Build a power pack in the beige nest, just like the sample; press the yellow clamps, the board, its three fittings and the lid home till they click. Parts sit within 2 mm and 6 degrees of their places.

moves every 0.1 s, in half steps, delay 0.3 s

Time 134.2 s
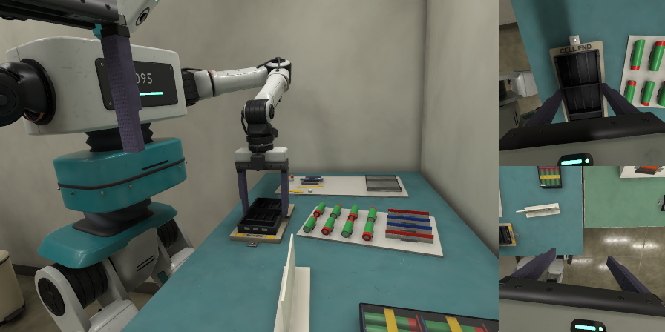C513 R462509315500600500454500411128e387435308 L506574428498600503595503469097e529480494

L500506502
hold
hold
L500500500500500500510
L500500500500500500509
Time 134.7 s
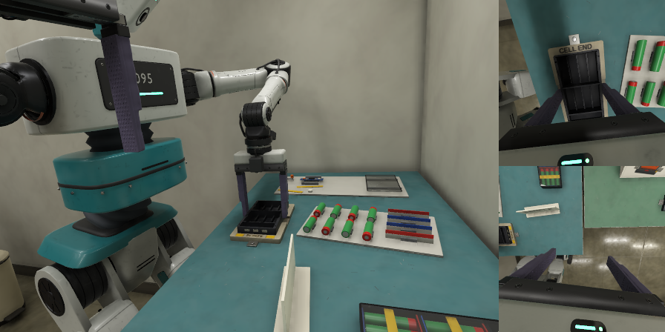C513 R462509315500600500454500411128e387435308 L506575429500600500595500469097e528481495

hold
hold
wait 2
L500498500
L500482500e499486504
L504464499500502500500e497474505
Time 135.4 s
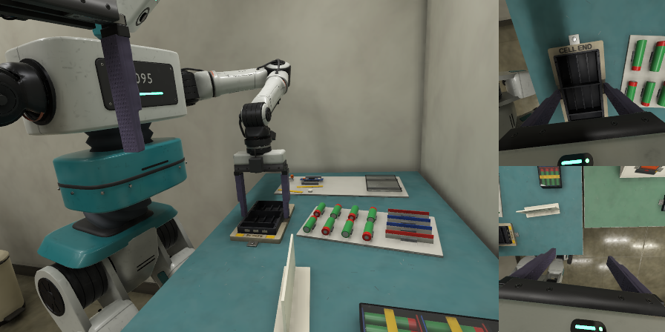C513 R462509315500600500454500411128e387435308 L506575429500600500595500469106e528481495

L530456492500516500500
L561458484502532498500
L587468476502548498500
L605478469504560499460
L615486468503564497460
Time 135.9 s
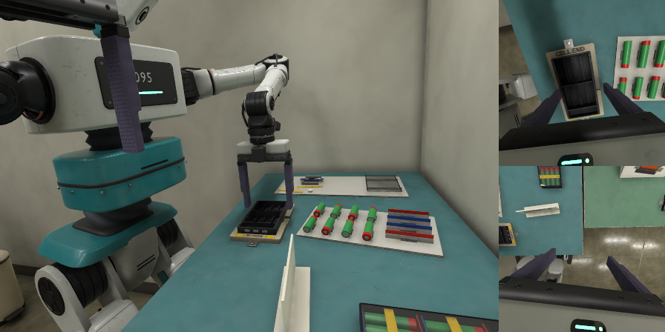C513 R462509315500600500454500411128e387435308 L511568428500600500592500461106e528477497

L617490468503564497460e508494463
L618496466503564497500
L618498464501564494460
L616502466499564494460
L617506468499564494460
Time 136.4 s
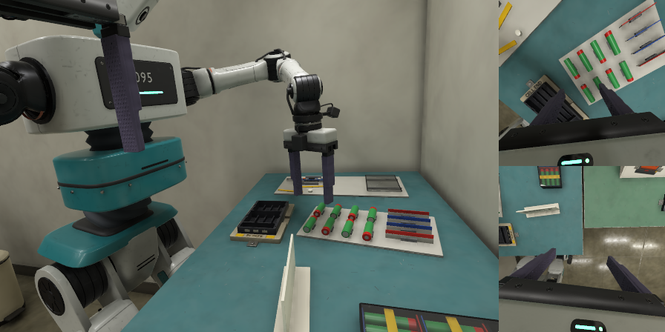C513 R462509315500600500454500411128e387435308 L541563419502600503557501418075e529474491

L617512468499566494460
L614514465500566492460
L601518469500564492479
L583522475499562494500
L559524482499552494500
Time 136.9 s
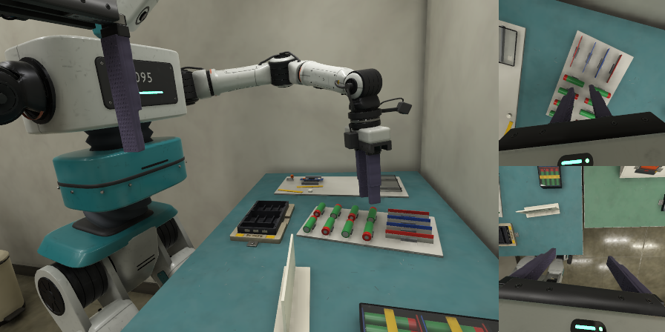C513 R462509315500600500454500411128e387435308 L572564410506600500500500400027e531479476

L535522489499538494500
L518516494499522496500
L508510500
L504506501500502498500
hold
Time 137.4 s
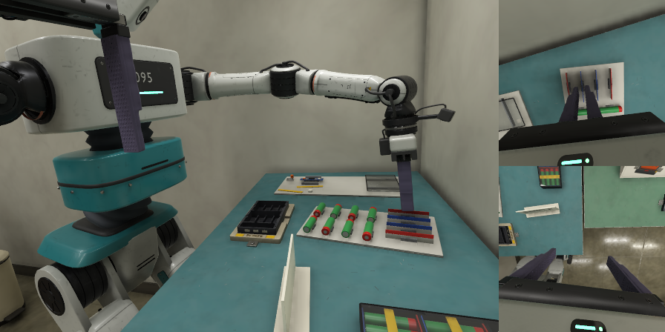C513 R462509315500600500454500411128e387435308 L589569405508600496455500411016e530488460

hold
hold
L500500500
hold
hold
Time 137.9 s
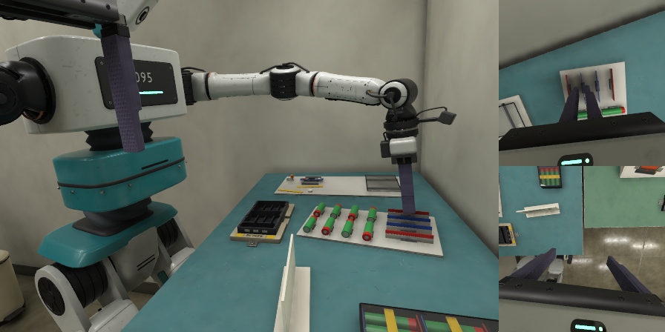C513 R462509315500600500454500411128e387435308 L590570405509599495453500412016e530489459

hold
hold
hold
hold
L498510498
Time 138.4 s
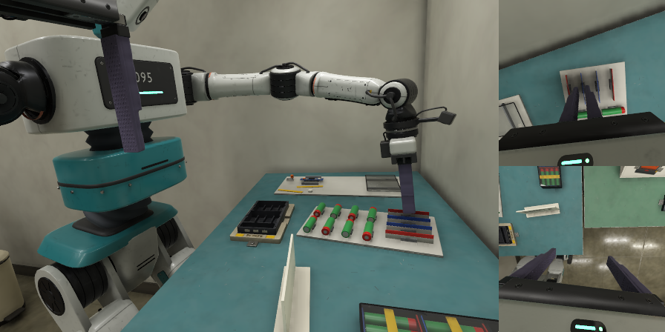C513 R462509315500600500454500411128e387435308 L590570405509599495453500412016e530489459

L495518497
L497520497
L498518500
L498512500
L500506500498502500484
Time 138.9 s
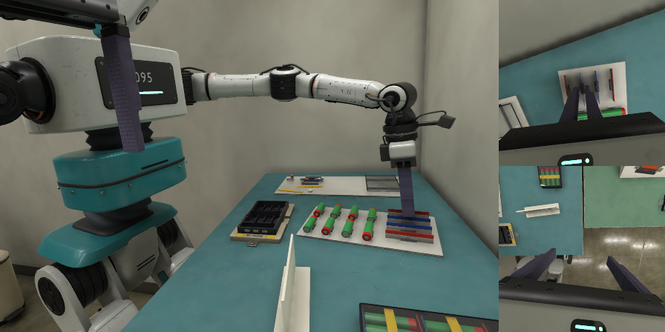C513 R462509315500600500454500411128e387435308 L589573405509599495453500412016e530490459

hold
L500500500500500500500
hold
L500496498
L500474500
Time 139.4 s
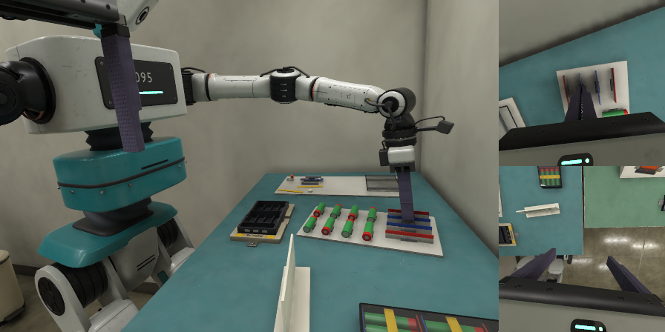C513 R462509315500600500454500411128e387435308 L589575405509599495452500412001e530491459

L495452503
L472448516500498500500
L444456533500496502500e509452580
L420466548502494502500
L406476557501494504500
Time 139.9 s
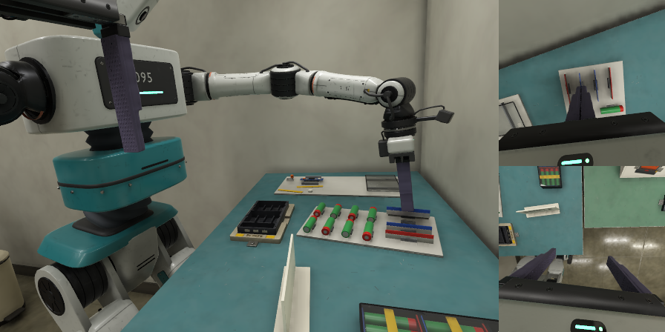C513 R462509315500600500454500411128e387435308 L586567406510599495453500412001e531486465

L397486562501494504500
L392490563501494504500
L390494562501494504500
L390498564503494507500e476490575
L390502564503494507500e472494572
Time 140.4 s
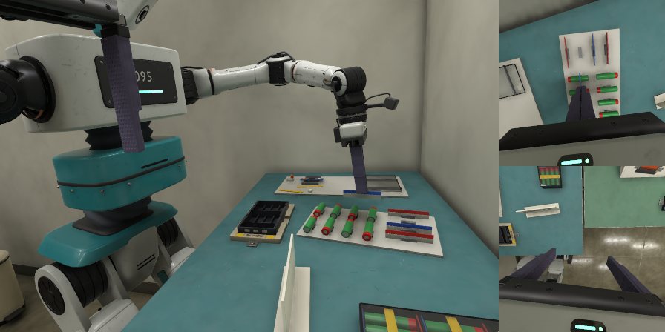C513 R462509315500600500454500411128e387435308 L564561419509599496457500410001e530478487

L392504565503494505500e469498569
L392510565503492505500
L393514561501492504500
L404518555501494504500
L420520546503494505500
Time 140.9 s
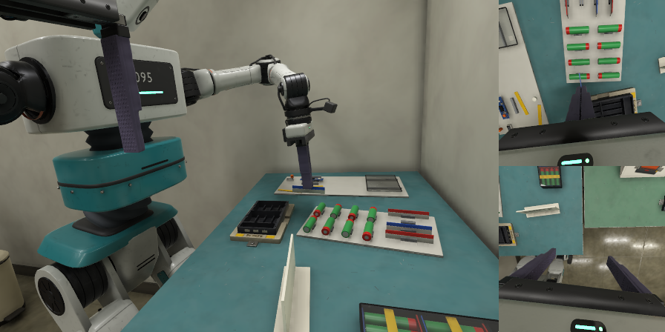C513 R462509315500600500454500411128e387435308 L535561436507600497463500407001e522475509

L446522531503494505500
L467522520501496504500
L483516511
L493508503
L498504500502500502500
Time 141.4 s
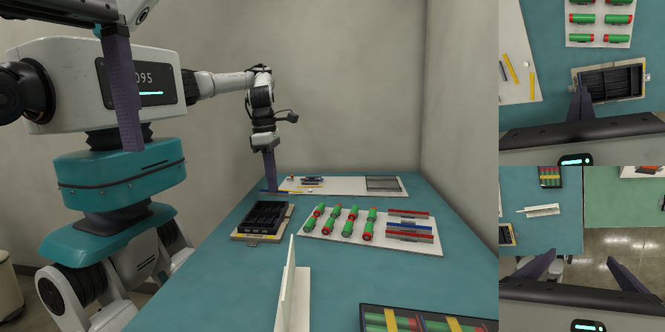C513 R462509315500600500454500411128e387435308 L514566448505600499468500405001e515480522

L500502500
hold
hold
hold
L502510500
